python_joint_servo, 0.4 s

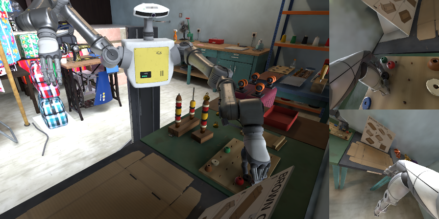R joints 29 147 -46 117 -33 33 162, 423 -473 1079, 0 0 -100, 100 0 0, 104, tips 9 -10 133, 25 112 135, 7 113 135, -11 113 131. L joints 78 21 -63 41 64 -51 19, 901 96 812, 2 0 -100, -95 31 -2, 12, tips 16 -31 122, 18 -72 123, 7 -47 80, -10 -43 71. Torso joints 586. Base. Camera 1252 -339 1305, -84 31 -44, 34 94 1
right.servo_j([0.513, 2.563, -0.807, 2.050, -0.573, 0.582, 2.834])
right.gripper.move(0.104)
right.move_thumb(0.009, -0.010, 0.133)
right.move_index(0.025, 0.112, 0.135)
right.move_middle(0.007, 0.113, 0.135)
right.move_ring(-0.011, 0.113, 0.131)
left.servo_j([1.356, 0.358, -1.096, 0.709, 1.126, -0.891, 0.334])
left.gripper.move(0.012)
left.move_thumb(0.016, -0.031, 0.122)
left.move_index(0.018, -0.072, 0.123)
left.move_middle(0.007, -0.047, 0.080)
left.move_ring(-0.010, -0.043, 0.071)
torso.move(0.586)
base.move(0.000, 0.000, 0.000)

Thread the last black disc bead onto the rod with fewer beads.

right.servo_j([0.516, 2.564, -0.809, 2.051, -0.573, 0.583, 2.833])
left.servo_j([1.372, 0.373, -1.086, 0.737, 1.124, -0.926, 0.346])
left.gripper.move(0.010)
left.move_thumb(0.016, -0.032, 0.121)
left.move_index(0.018, -0.070, 0.123)
left.move_middle(0.007, -0.047, 0.076)
left.move_ring(-0.010, -0.044, 0.068)
